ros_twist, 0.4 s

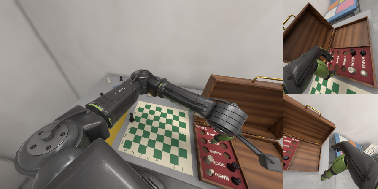R 412 -396 349, 0 0 -100, 100 0 0, 96, tips 15 -12 123, 21 106 124, 4 106 125, -13 107 122, -28 104 102. L 403 -107 137, 1 0 -100, -85 53 -1, 34, tips 15 -22 124, 23 -71 126, 6 -71 125, -10 -40 66, -22 -39 60. Base. Head 37 43. Camera 88 47 538, 58 44 -68, 60 -80 0

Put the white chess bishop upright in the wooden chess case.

right_twist: {linear: {x: 0.000, y: 0.000, z: 0.000}, angular: {x: 0.00, y: 0.00, z: 0.00}}
right_gripper: {position: 0.096}
right_thumb: {thumb_x: 0.000, thumb_y: 0.000, thumb_z: 0.000}
right_index: {index_x: 0.000, index_y: 0.000, index_z: 0.000}
right_middle: {middle_x: 0.000, middle_y: 0.000, middle_z: 0.000}
right_ring: {ring_x: 0.000, ring_y: 0.000, ring_z: 0.000}
right_little: {little_x: 0.000, little_y: 0.000, little_z: 0.000}
left_twist: {linear: {x: 0.034, y: 0.221, z: 0.013}, angular: {x: 0.00, y: 0.00, z: 0.25}}
left_gripper: {position: 0.034}
left_thumb: {thumb_x: 0.000, thumb_y: 0.000, thumb_z: 0.000}
left_index: {index_x: 0.000, index_y: 0.000, index_z: 0.000}
left_middle: {middle_x: 0.000, middle_y: 0.000, middle_z: 0.000}
left_ring: {ring_x: 0.000, ring_y: 0.000, ring_z: 0.000}
left_little: {little_x: 0.000, little_y: 0.000, little_z: 0.000}
cmd_vel: {linear: {x: 0.000, y: 0.000}, angular: {z: 0.000}}
head: {pan: 0.00, tilt: 0.00}
